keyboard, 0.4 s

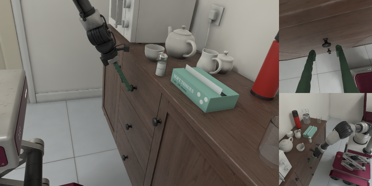R -13 433 832, 46 87 18, 37 0 -93, 67. Camera 1117, 6 50 87, 99 -12 0

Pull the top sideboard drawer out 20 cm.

> d4 f6
